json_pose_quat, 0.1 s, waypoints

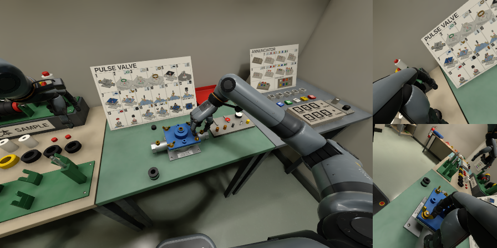R 508 -123 105, 1 1 -100, -18 98 0, 21, tips 17 22 124, 26 74 125, 6 44 75, -13 40 66. L 521 329 235, 0 0 -100, -97 -26 0, 46, tips 17 -4 124, 27 -89 125, 6 -44 75, -13 -40 66. Base. Head -8 45. Camera 131 -10 534, 70 -10 -71, -14 -99 0
{"right": {"position": [0.508, -0.123, 0.105], "rotation": [0.004, -0.091, 0.996, 0.003], "gripper": 0.021, "thumb": [0.017, 0.022, 0.124], "index": [0.026, 0.074, 0.125], "middle": [0.006, 0.044, 0.075], "ring": [-0.013, 0.040, 0.066]}, "left": {"position": [0.521, 0.329, 0.235], "rotation": [0.001, 0.793, -0.609, 0.002], "gripper": 0.046, "thumb": [0.017, -0.004, 0.124], "index": [0.027, -0.089, 0.125], "middle": [0.006, -0.044, 0.075], "ring": [-0.013, -0.040, 0.066]}, "base": [0.000, 0.000, 0.000], "head": [-0.139, 0.785]}

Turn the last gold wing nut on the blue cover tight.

{"right": {"position": [0.507, -0.130, 0.104], "rotation": [0.005, -0.094, 0.996, -0.001], "gripper": 0.006, "thumb": [0.017, 0.021, 0.124], "index": [0.025, 0.062, 0.123], "middle": [0.006, 0.044, 0.074]}, "left": {"position": [0.521, 0.328, 0.235], "rotation": [-0.001, 0.792, -0.610, 0.002], "thumb": [0.017, -0.003, 0.124], "index": [0.028, -0.089, 0.125]}, "base": [0.000, 0.000, -0.001], "head": [-0.154, 0.785]}
